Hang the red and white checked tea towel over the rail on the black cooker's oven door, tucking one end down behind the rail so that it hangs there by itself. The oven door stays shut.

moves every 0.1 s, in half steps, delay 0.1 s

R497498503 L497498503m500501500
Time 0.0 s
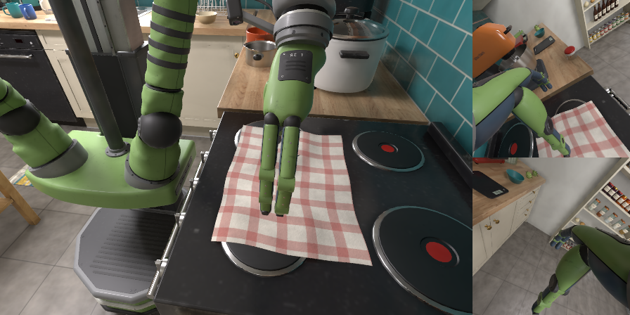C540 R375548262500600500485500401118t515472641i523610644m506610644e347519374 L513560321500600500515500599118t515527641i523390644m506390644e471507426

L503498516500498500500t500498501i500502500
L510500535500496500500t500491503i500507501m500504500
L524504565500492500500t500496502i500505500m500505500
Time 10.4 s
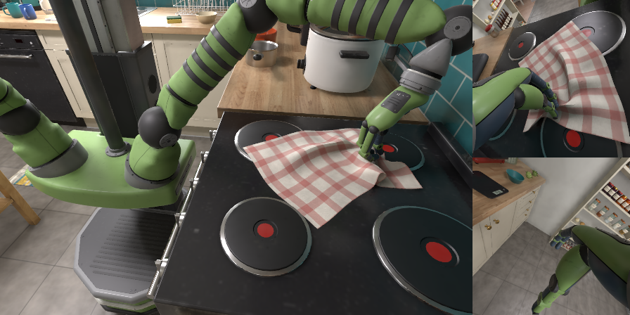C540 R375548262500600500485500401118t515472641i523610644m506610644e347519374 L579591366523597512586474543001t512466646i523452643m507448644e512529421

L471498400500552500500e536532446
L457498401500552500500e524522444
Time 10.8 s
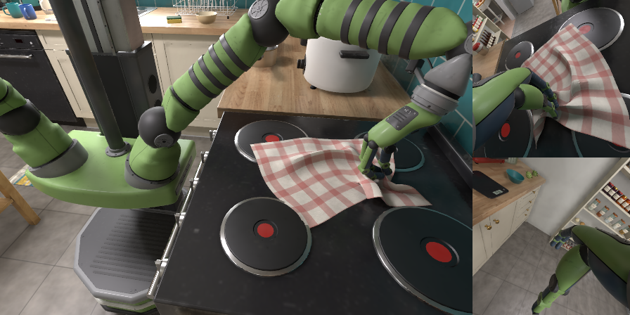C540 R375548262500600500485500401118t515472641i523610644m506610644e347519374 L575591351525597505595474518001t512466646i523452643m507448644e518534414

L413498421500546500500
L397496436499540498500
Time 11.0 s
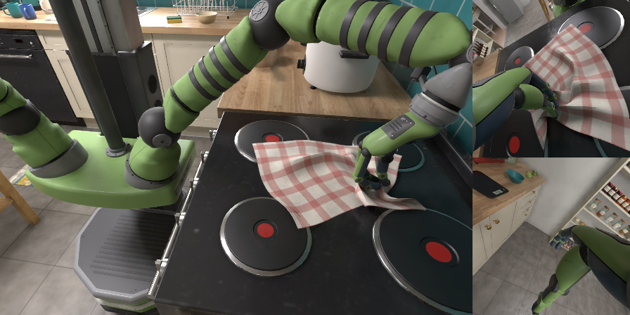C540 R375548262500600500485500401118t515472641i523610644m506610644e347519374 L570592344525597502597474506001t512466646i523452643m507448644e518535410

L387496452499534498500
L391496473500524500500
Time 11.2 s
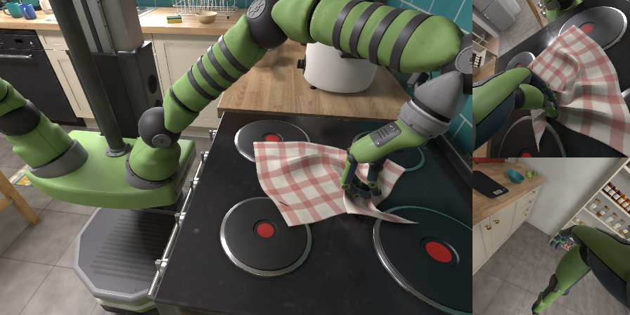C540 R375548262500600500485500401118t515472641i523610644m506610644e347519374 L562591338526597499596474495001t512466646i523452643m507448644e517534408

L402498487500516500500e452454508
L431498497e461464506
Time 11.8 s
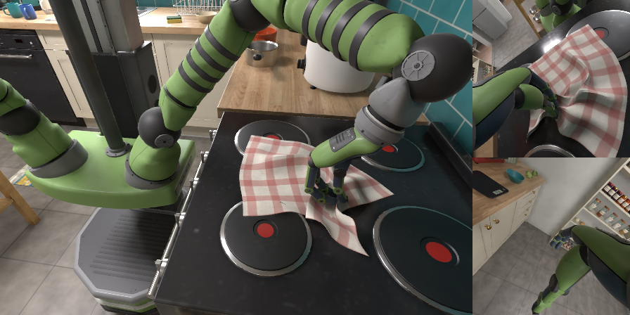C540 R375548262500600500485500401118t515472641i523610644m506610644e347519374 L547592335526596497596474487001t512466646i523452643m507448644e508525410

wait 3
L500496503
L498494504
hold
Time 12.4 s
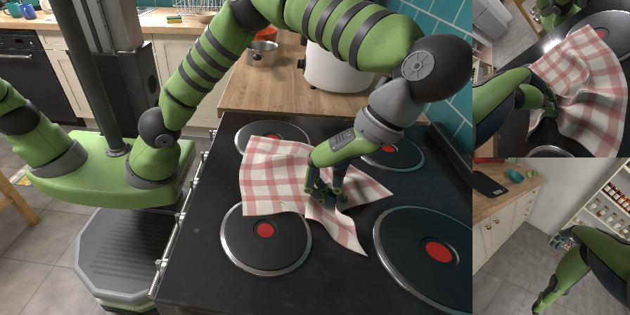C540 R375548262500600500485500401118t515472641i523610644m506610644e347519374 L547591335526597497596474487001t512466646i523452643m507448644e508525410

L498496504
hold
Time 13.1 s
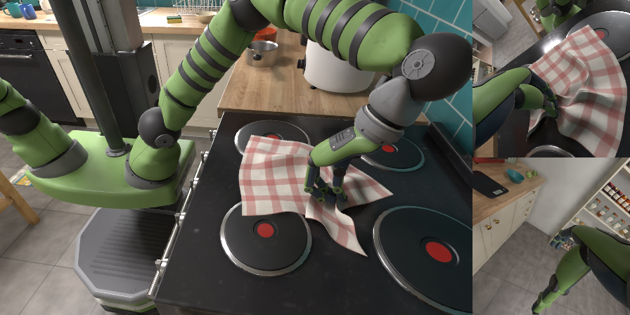C540 R375548262500600500485500401118t515472641i523610644m506610644e347519374 L547591336526597497596474487001t512466646i523452643m507448644e508525410

L429498516501500507500
L420498518501500507500
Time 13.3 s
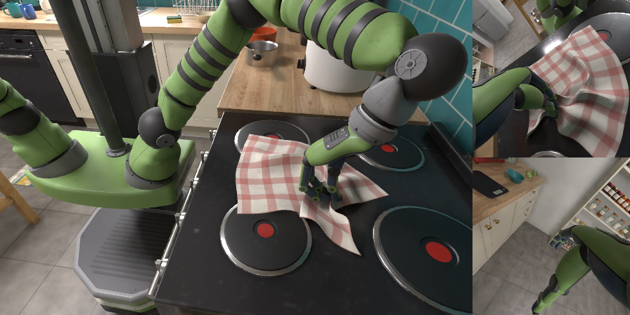C540 R375548262500600500485500401118t515472641i523610644m506610644e347519374 L544591336525597497596475487001t512466646i523452643m507448644e506523411

L415500519502500509500
L415500519502500509500
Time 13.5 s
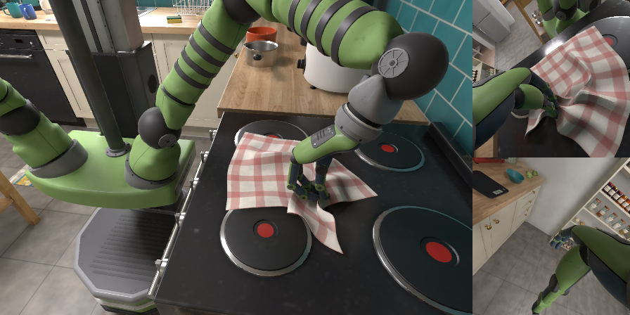C540 R375548262500600500485500401118t515472641i523610644m506610644e347519374 L538591337523597497596477487001t512466646i523452643m507448644e503521413

L417500518502500509500
L419498517500500510500
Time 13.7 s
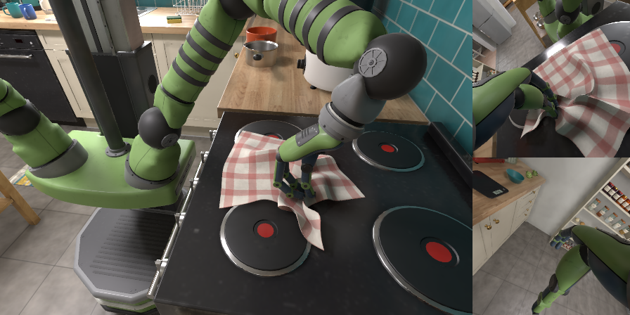C540 R375548262500600500485500401118t515472641i523610644m506610644e347519374 L532591339521598497597479486001t512466646i523452643m507448644e501520415

L419498517500500510500
L419498517500500510500
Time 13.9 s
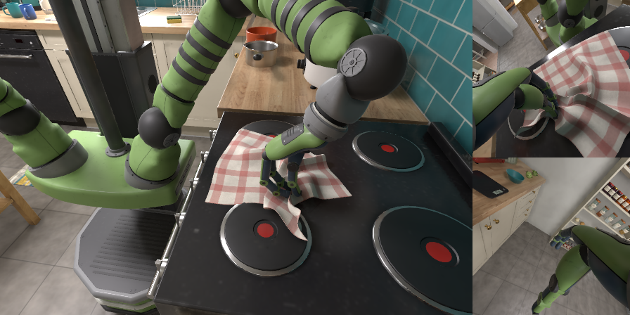C540 R375548262500600500485500401118t515472641i523610644m506610644e347519374 L525592340519598498597481487001t512466646i523452643m507448644e501520418

L419500517502500512500
L420500516502500512500
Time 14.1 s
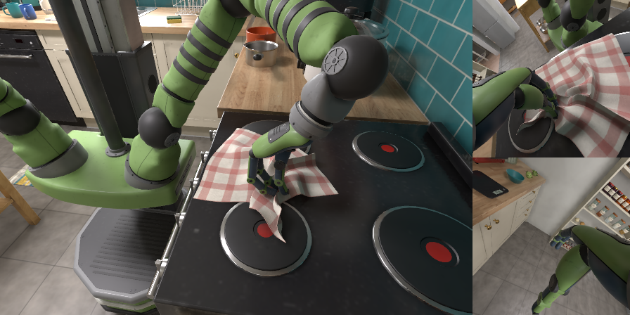C540 R375548262500600500485500401118t515472641i523610644m506610644e347519374 L521592341517598497598483486001t512466646i523452643m507448644e501521421

L420500516502500512500
L421500517500500510500
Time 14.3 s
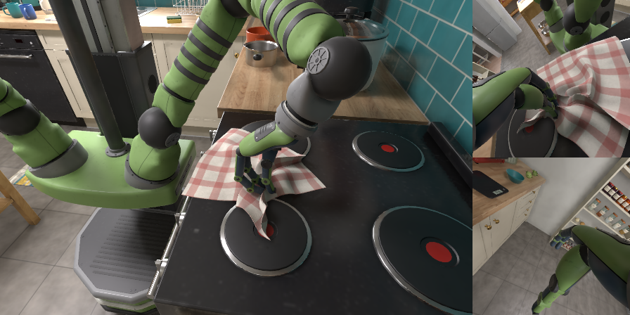C540 R375548262500600500485500401118t515472641i523610644m506610644e347519374 L513592342514599498598486486001t512466646i523452643m507448644e501521424

L420500516502500509500
L419500517
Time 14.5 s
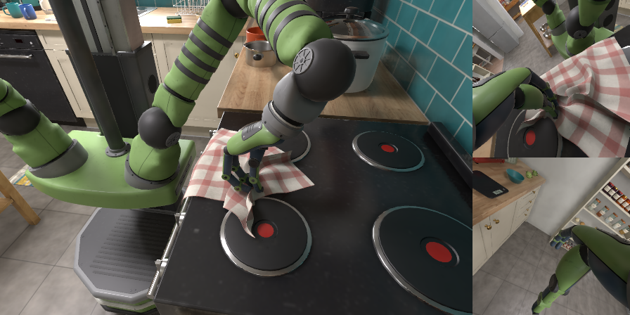C540 R375548262500600500485500401118t515472641i523610644m506610644e347519374 L507592343511599498598489486001t512466646i523452643m507448644e502522426

L419500517501500504500
L419500517501500504500
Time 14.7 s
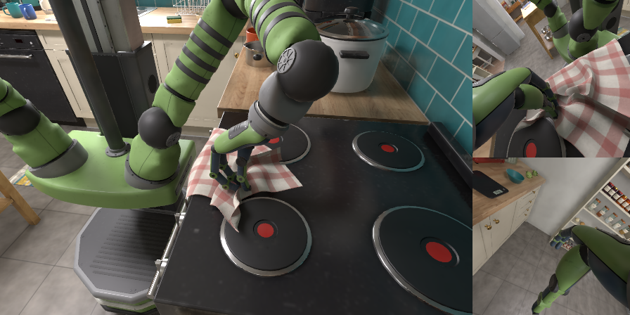C540 R375548262500600500485500401118t515472641i523610644m506610644e347519374 L501592344509600499599490486001t512466646i523452643m507448644e502522428

L419500517
L420500516501500507500
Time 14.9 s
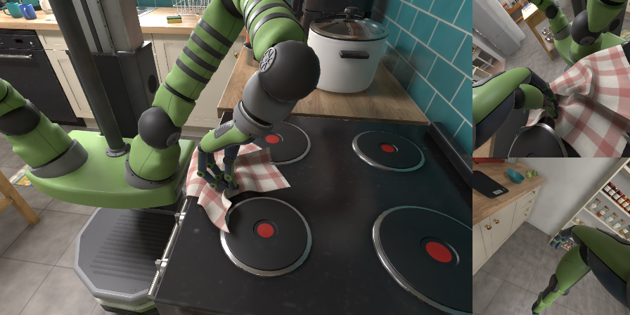C540 R375548262500600500485500401118t515472641i523610644m506610644e347519374 L495592345509600499599491486001t512466646i523452643m507448644e502523430

L421500517500500510500
L423500516500500513500
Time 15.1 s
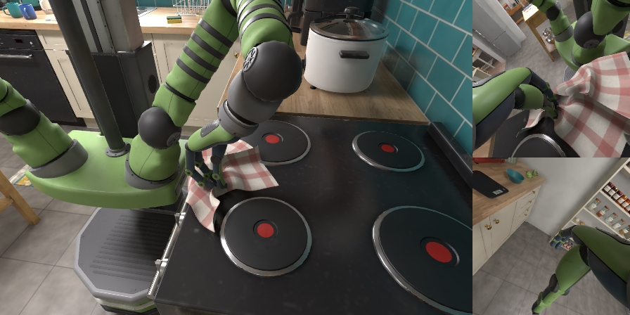C540 R375548262500600500485500401118t515472641i523610644m506610644e347519374 L489593346508600499599492486001t512466646i523452643m507448644e502523432

L426502516501500514500
L427506515
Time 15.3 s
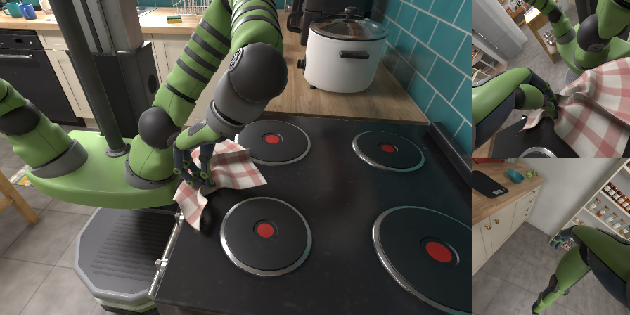C540 R375548262500600500485500401118t515472641i523610644m506610644e347519374 L483593347505600499599495486001t512466646i523452643m507448644e502524433

L430510512
L433520513
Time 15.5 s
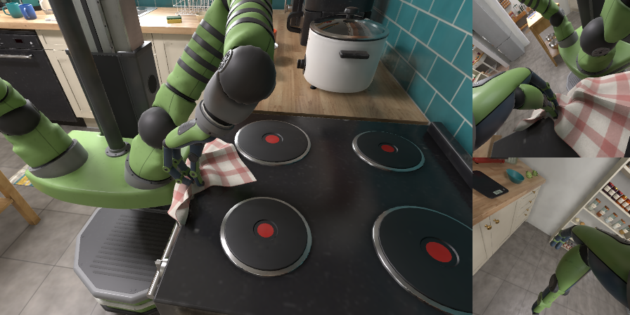C540 R375548262500600500485500401118t515472641i523610644m506610644e347519374 L478593348502600500599498486001t512466646i523452643m507448644e502524434

L438528512
L442540511499500498500
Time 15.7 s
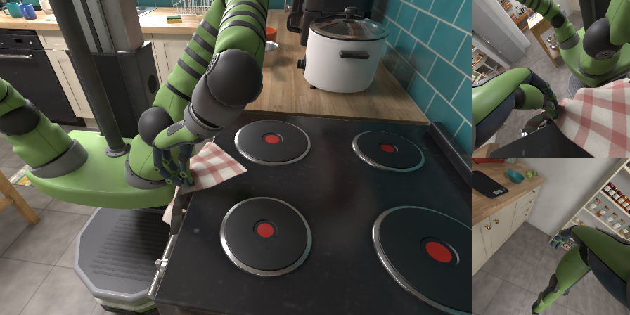C540 R375548262500600500485500401118t515472641i523610644m506610644e347519374 L472594349501600500599499486001t512466646i523452643m507448644e502524434

L449550510499500496500
L453560509
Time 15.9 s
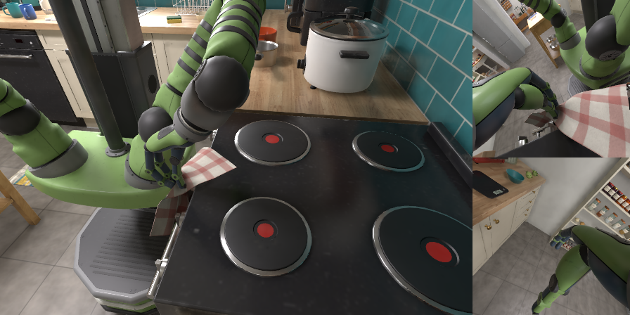C540 R375548262500600500485500401118t515472641i523610644m506610644e347519374 L468597350501600500599499486001t512466646i523452643m507448644e502524434

L458562508499500496500
L462558507
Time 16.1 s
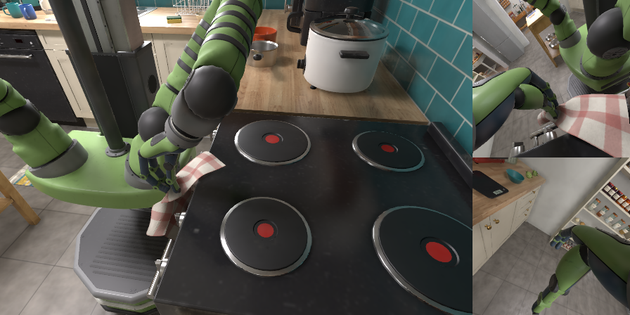C540 R375548262500600500485500401118t515472641i523610644m506610644e347519374 L465601350502600500599498486001t512466646i523452643m507448644e502524433

L469548507
L481532505
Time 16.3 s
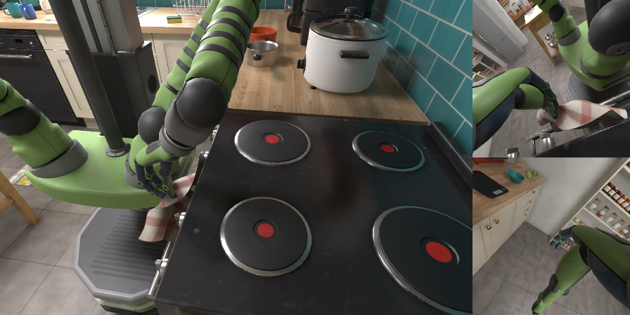C540 R375548262500600500485500401118t515472641i523610644m506610644e347519374 L462606351503600500599497486001t512466646i523452643m507448644e501523432

L488516504
hold
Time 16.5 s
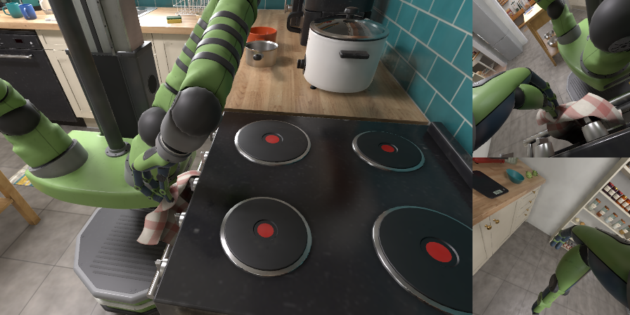C540 R375548262500600500485500401118t515472641i523610644m506610644e347519374 L460609351503600500599497486001t512466646i523452643m507448644e501522431

L497500503
hold
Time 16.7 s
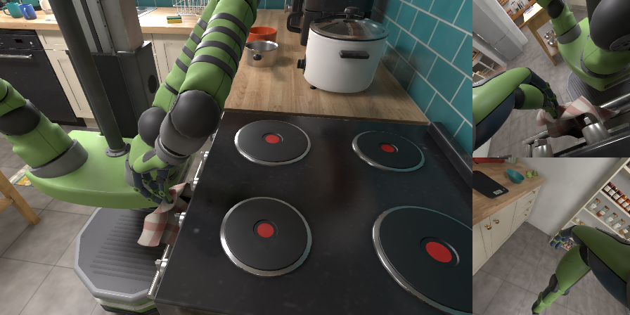C540 R375548262500600500485500401118t515472641i523610644m506610644e347519374 L459610351503600500599497486001t512466646i523452643m507448644e501522431

hold
hold
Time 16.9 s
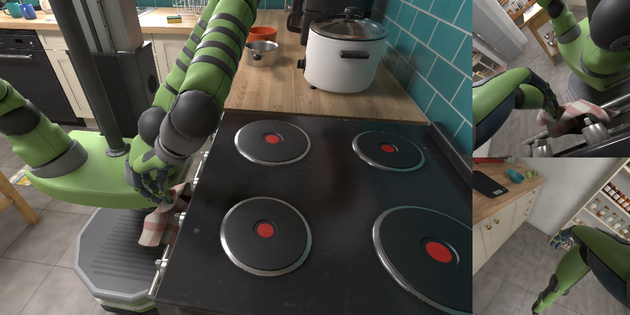C540 R375548262500600500485500401118t515472641i523610644m506610644e347519374 L459610351503600500599497486001t512466646i523452643m507448644e501522431

hold
hold
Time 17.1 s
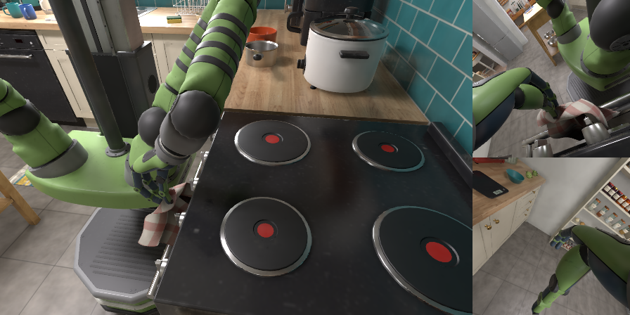C540 R375548262500600500485500401118t515472641i523610644m506610644e347519374 L459610351503600499599497486001t512466646i523452643m507448644e501522431

L498500501
hold
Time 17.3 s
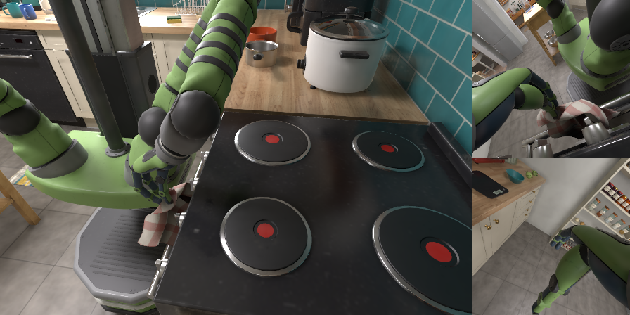C540 R375548262500600500485500401118t515472641i523610644m506610644e347519374 L459610351503600499599497486001t512466646i523452643m507448644e501522430

hold
L498498501
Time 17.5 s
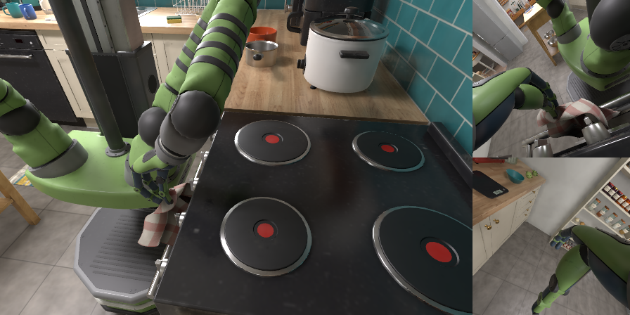C540 R375548262500600500485500401118t515472641i523610644m506610644e347519374 L459611351503600499599497486001t512466646i523452643m507448644e501522430

hold
hold
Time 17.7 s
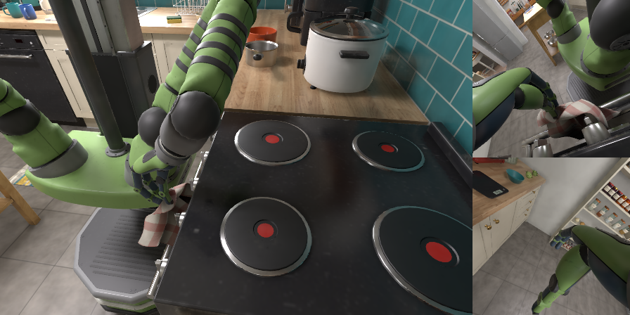C540 R375548262500600500485500401118t515472641i523610644m506610644e347519374 L459611351503600499599497486001t512466646i523452643m507448644e501522430

hold
hold
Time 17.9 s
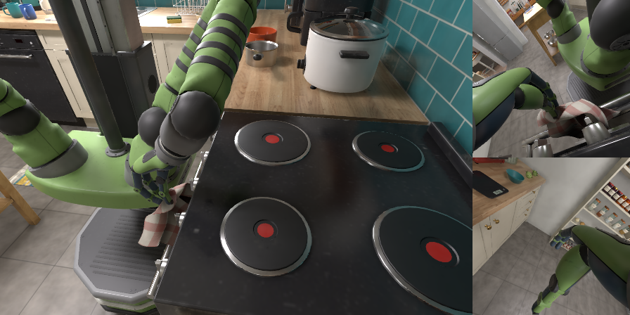C540 R375548262500600500485500401118t515472641i523610644m506610644e347519374 L459611351503600499599497486001t512466646i523452643m507448644e501522430

hold
hold
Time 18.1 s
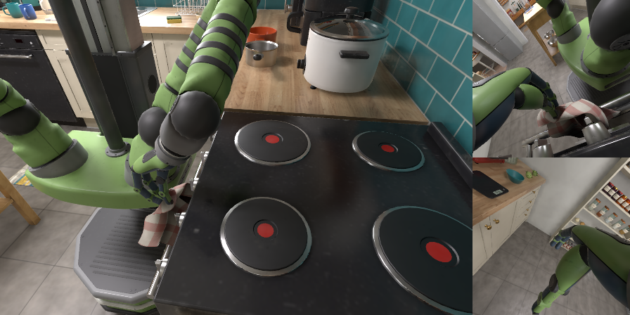C540 R375548262500600500485500401118t515472641i523610644m506610644e347519374 L459611351503600499599497486001t512466646i523452643m507448644e501522430

hold
L485498504500504500500
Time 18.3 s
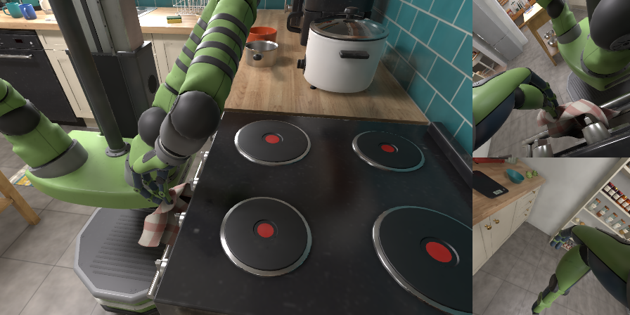C540 R375548262500600500485500401118t515472641i523610644m506610644e347519374 L459611351503600499599497486001t512466646i523452643m507448644e501522430

L469500507501508502500
L446502510500512503500
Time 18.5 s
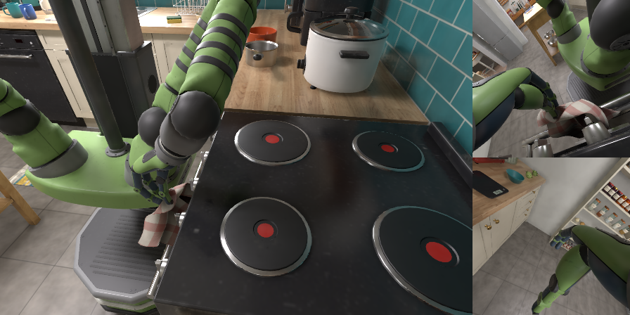C540 R375548262500600500485500401118t515472641i523610644m506610644e347519374 L459611351503600499599497486001t512466646i523452643m507448644e501522430

L432508511501514504500
L428524512501514504500
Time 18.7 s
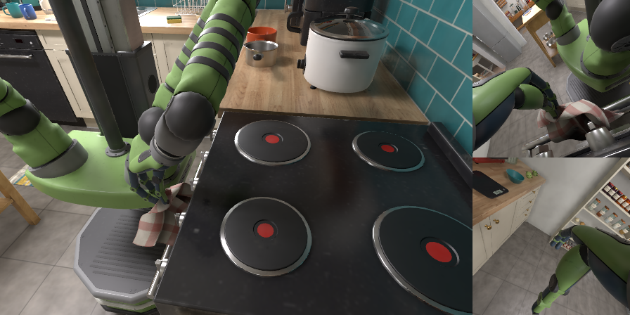C540 R375548262500600500485500401118t515472641i523610644m506610644e347519374 L456611351503600500599497483001t512466646i523452643m507448644e501522429

L430542512501514504500
L439558511500514503500
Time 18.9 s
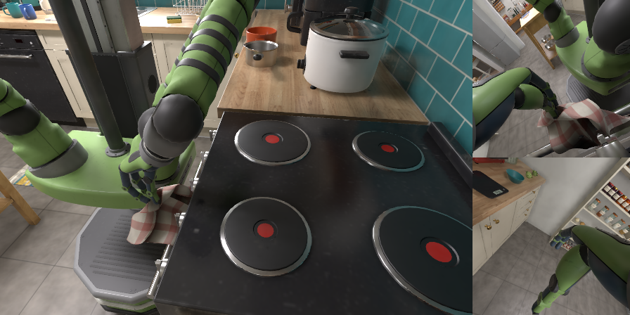C540 R375548262500600500485500401118t515472641i523610644m506610644e347519374 L451612352502600500598498480001t512466646i523452643m507448644e500521426

L449570510500514503500
L462576507500516503500
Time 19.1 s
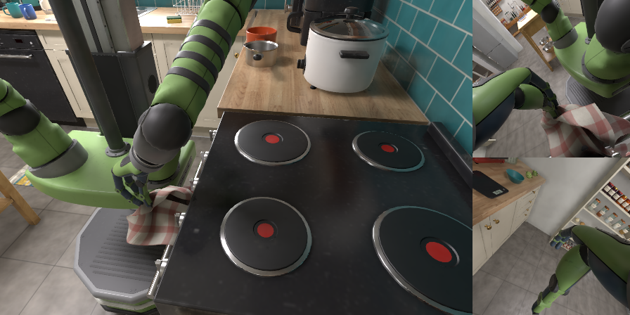C540 R375548262500600500485500401118t515472641i523610644m506610644e347519374 L446616353501600500597499476001t512466646i523452643m507448644e499519422

L472578507498516501500
L484578505500516500500
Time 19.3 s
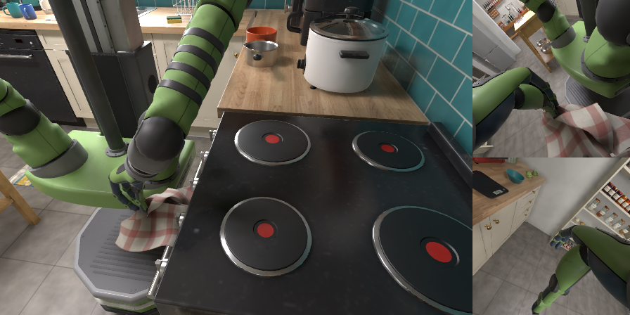C540 R375548262500600500485500401118t515472641i523610644m506610644e347519374 L442621353500600500596500472001t512466646i523452643m507448644e497517416

L493572503500514500500
L500562503500512500500
